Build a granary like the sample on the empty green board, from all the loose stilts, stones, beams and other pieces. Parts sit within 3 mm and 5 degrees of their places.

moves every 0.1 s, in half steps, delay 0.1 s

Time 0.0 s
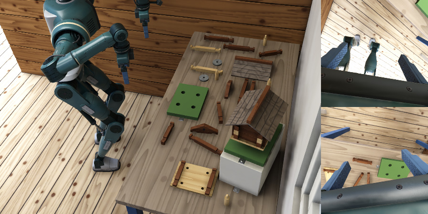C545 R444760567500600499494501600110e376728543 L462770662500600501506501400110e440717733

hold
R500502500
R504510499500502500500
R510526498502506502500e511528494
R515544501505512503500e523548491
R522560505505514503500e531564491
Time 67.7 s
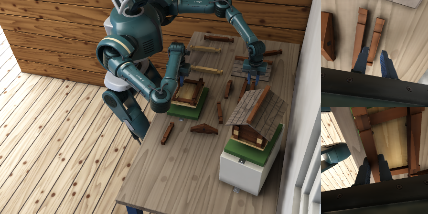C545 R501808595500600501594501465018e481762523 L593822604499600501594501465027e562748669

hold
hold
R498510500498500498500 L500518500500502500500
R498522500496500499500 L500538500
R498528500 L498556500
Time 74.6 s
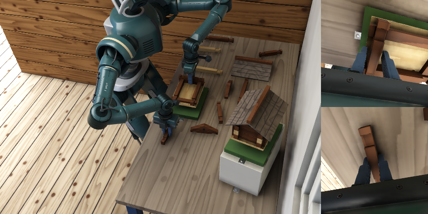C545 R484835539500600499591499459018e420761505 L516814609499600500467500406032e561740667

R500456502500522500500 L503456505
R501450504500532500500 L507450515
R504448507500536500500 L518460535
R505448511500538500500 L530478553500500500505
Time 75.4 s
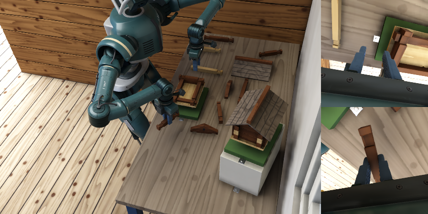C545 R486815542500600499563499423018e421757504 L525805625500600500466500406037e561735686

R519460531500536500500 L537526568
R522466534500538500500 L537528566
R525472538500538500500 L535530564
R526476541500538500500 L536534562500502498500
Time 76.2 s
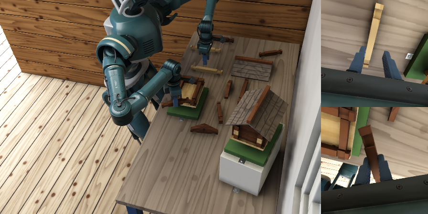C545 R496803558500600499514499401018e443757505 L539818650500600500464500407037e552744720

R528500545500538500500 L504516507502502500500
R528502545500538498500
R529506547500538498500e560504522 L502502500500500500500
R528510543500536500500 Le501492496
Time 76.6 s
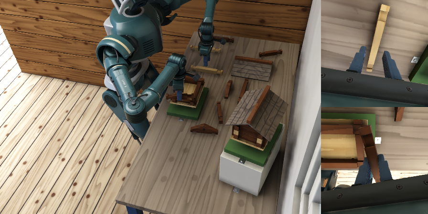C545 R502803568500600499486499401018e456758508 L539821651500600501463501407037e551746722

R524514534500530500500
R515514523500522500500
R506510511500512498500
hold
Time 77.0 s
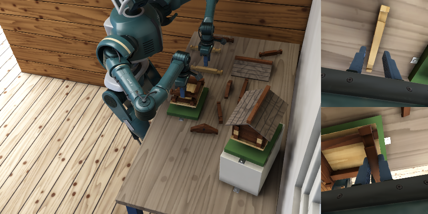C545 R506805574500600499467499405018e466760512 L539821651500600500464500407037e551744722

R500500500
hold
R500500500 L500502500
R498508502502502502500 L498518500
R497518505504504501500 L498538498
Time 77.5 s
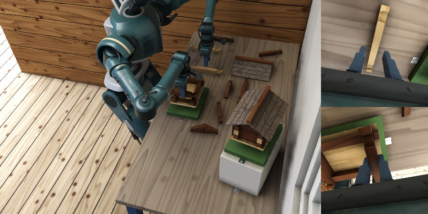C545 R506806574501600499467499406018e466760513 L539821651500600500464500407037e551745722

R497524503 L498554498
R498526500 L498558498
R498526500 L498548500
R500522500 L498536500
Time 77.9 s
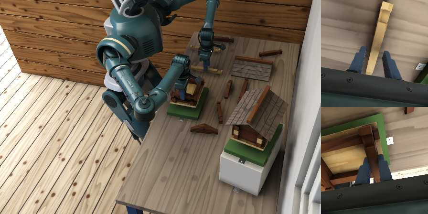C545 R505810575500600500465500406018e465763513 L539831651500600500464500407037e553749719

R500512500 L500518500
L500506500
hold
hold
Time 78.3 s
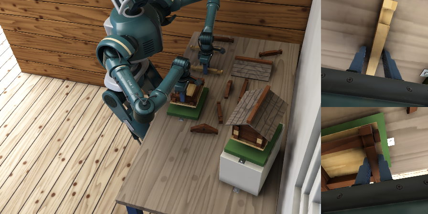C545 R505813575500600500465500406018e464764513 L539836651500600500464500407037e553751718

R500500500500500500514 L500500500500500500464
hold
hold
hold
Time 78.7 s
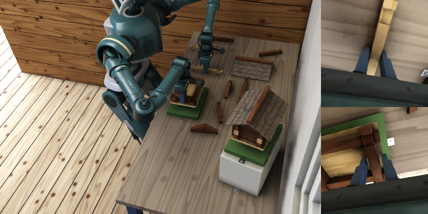C545 R505813575500600500465500406032e464764513 L539836651500600500464500407018e553751718

hold
hold
R500492500 L500490500500498500500
R500480500 L500474500500494500500
R501464496500502500500 L499456496500484500500
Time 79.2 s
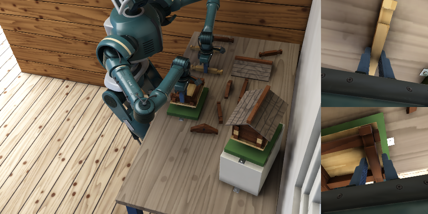C545 R505812575500600500465500406032e464764513 L539834651500600500465500406018e553751718

R502450489500508500500 L498442492500472500500
R506452470500514500500 L497434486500466500500
R508466445500520500500 L494434481500464500500
R510480426500526500505 L490436474500462500500e510470481
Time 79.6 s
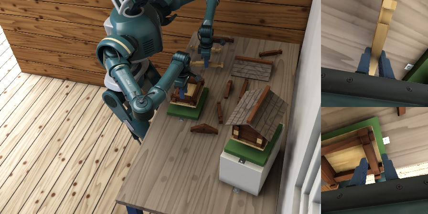C545 R506803571500600500459500409032e464760511 L538822649500600500484500401018e553747720

R511492420500526500500 L488440466500462500500e515468468
R511500420500526500500 L487446458500462502500
R511506420500526500500 L485452452500462502500
R511508422500526500500 L484458446500464500500
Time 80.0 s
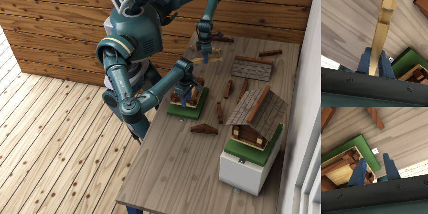C545 R508801554500600501442501418037e453757507 L536810642500600500512500401018e555741713

R511510422500526500500 L483462442500464500500
R509512422498526498500 L483466440500462500500
R509516420498526498500 L482470438498462500500
R510516424500524500500 L480476437498464500500e509478428
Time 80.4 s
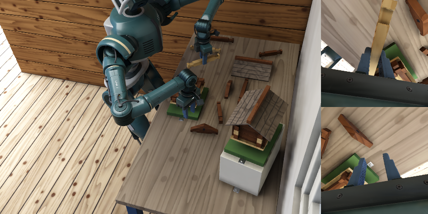C545 R510804538501600500428501431037e444757505 L533803630500600501538501407018e560737700

R511518428500524500500 L480480435500464500500e506476423
R509518439498520500500 L480484435500462500500
R507518456498516500500 L480488435498462500500
R505514474500510498500 L480492435498462500500
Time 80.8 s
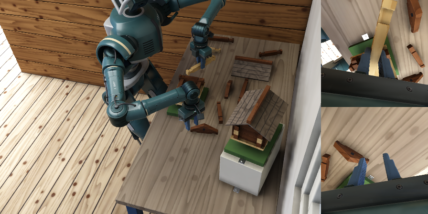C545 R512807524500600500418500443037e440758504 L528799616500600501561500421018e561732684

L480494435500464500500
L479496433500464500500
L481500434500464500500
L481506434498462500500
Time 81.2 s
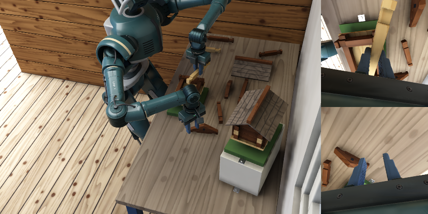C545 R512809522501600500416501446037e439758504 L524798602500600501580500440018e560731669

L480514435498462500500
L484520446498468500500
L490524463500474500500
L496518480500484500500
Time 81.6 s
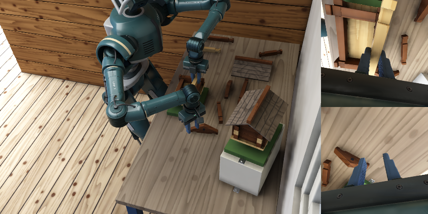C545 R512809522501600500416501446037e439758504 L521801590500600500592500462018e557733656

L496510493
hold
hold
hold
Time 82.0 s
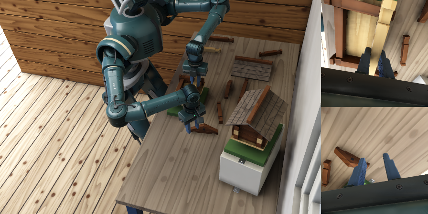C545 R512809522501600500416501446037e439758504 L520803589500600500594501466018e556734653

L505512503
L507524505500498500500
L505530505
L502526502e499508494
L500524500e499504494
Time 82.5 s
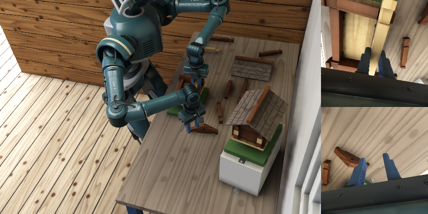C545 R513809522501600500416501446037e439758504 L521807589499600500594501467018e556736653

L500522500
L500514500
hold
hold
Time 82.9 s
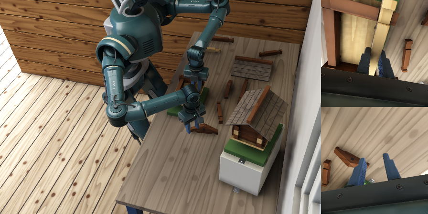C545 R512809522501600500416501446037e439758504 L521811589499600501594501467018e556737652

L500500500500500500514
hold
hold
hold
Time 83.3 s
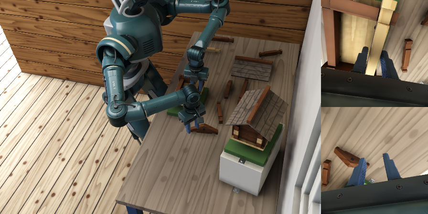C545 R512809522501600500416501446037e439758504 L521811589500600501594501467031e556737652

R503498505500502500500 L500488500
R512492516500506500500 L500468500
R525492531500512500500 L509454512500508500500
R539498547500518502500 L524452534500518500500
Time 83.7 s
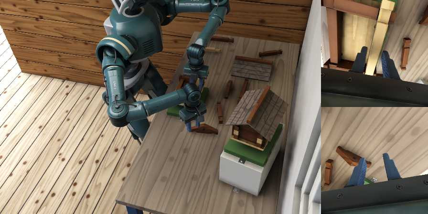C545 R514808524501600500415501448037e441758504 L521807589500600500594501467032e556736653

R548506559500522502500 L540460559500528500500
R551512566498524500500e570508519 L546474578500534500500
R551516566498526500500e571508523 L546488588500538500505
R551516566500526500500 L543496593500538500500
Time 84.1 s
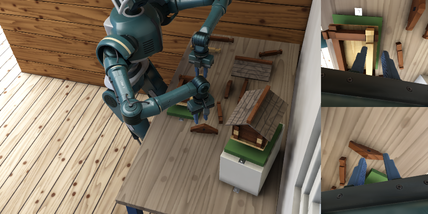C545 R524809536500600500407500463037e453760507 L529800602500600500585500448032e560732667

R551518566500524500500 L538500596500536500500
R551520566500524498500 L534504597502536500500
R551522566500526498500 L532506599502538500500
R551522563500526500500 L530508598502538500500e480508613
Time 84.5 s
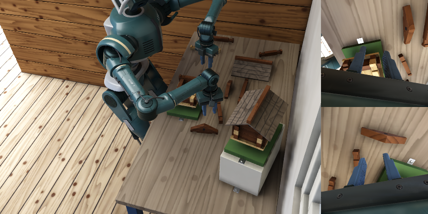C545 R535813550500600500402500480037e468763514 L537800623500600500568500427037e561734690

R551522563500524500500 L526508599500538500500
R548524561500522500500 L524510599500538500500
R540524551500520498500 L520512600502536500500
R529522537502516498500 L518514600502536500500
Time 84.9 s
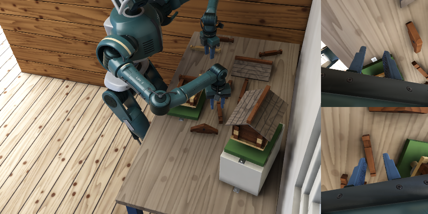C545 R545818563499600500400499498037e480766524 L542802643500600499546499411037e555737714

R517516523502510498500 L515516603502538500500
R508506510500504500500 L512516602500538500500
L510520602502538500500
L506522601502538500500
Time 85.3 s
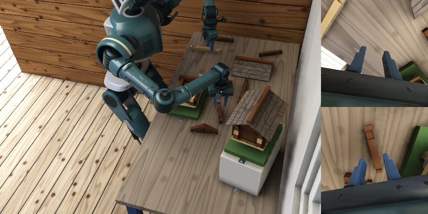C545 R548821567500600500400500504037e485768529 L545805664500600499520499402037e539743737

L502524600502538500500
L500528600500538500500
L495534599500538500500e386528548
L490542592502538500500e393524536
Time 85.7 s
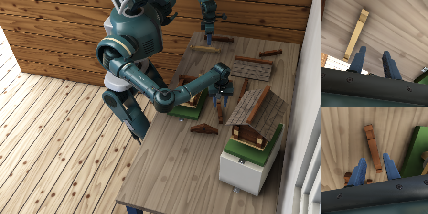C545 R548821567500600500400500504037e485768529 L545810685500600499493499400037e517749752

L488546576502534500500
L491546551502526500500
L495534526500518500500
L498516509
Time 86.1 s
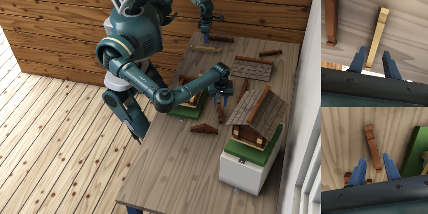C545 R548821567500600500400500504037e485768529 L543819699500600500472500404037e499753758

L498504502
hold
hold
L497518497502500500500
L495540495
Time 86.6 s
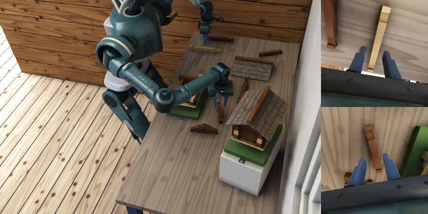C545 R548821567500600500400500504037e485768529 L542821699499600500470499405037e498752758

L495558495e523498495
L495562495502498498500e527498494
L497552497e529494494
L500536500e523490495
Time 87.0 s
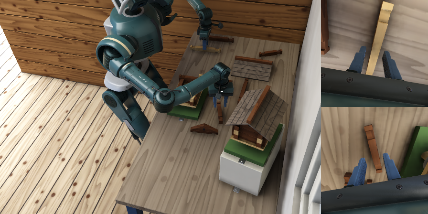C545 R548821567500600500400500504037e485768529 L541831698500600501470501405037e503751757

L500518500e516488497
L500506500e506494499
hold
L502500500500500500464
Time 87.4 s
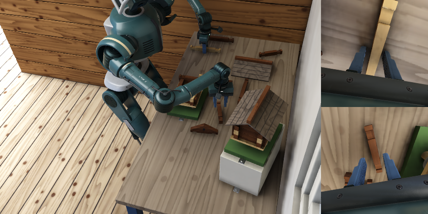C545 R548821567500600500400500504037e485768529 L541836698500600501471501404036e506750756

L500500500
hold
hold
hold
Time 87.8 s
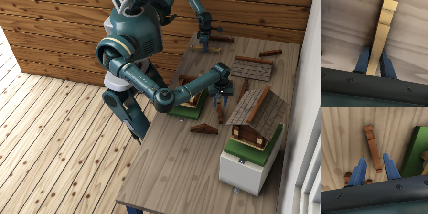C545 R548821567500600500400500504037e485768529 L541836698500600501471501404019e506750756

hold
L500496500
L502476498500496500500
L506454489500488500500
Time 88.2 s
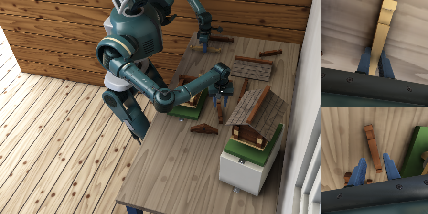C545 R548821567500600500400500504037e485768529 L541836698500600501471501404018e506750756

L513436466500478500500
L520426442498470500500
L522428423498466500500
L518436412500464502500
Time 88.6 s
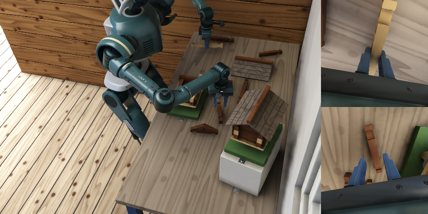C545 R548821567500600500400500504037e485768529 L544824692501600501485501401018e509750755

L512446405500464502500
L505452401500466500500
L498458398500466500500
L492462397498464500500e593466412
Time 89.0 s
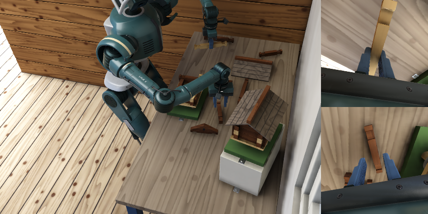C545 R548821567500600500400500504037e485768529 L547812673500600501510501401018e530747744

L485464395498462500500
L477466396498464500500
L469472398498464500500
L465474397498464500500
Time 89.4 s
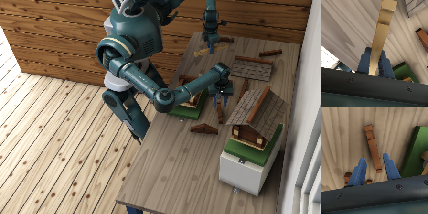C545 R548821567500600500400500504037e485768529 L544804651500600501535501406018e549740725

L460476400500464500500e546468383
L452478402500464500500e535468380
L446482405498464500500e523474382
L441486409498464500500e513480384
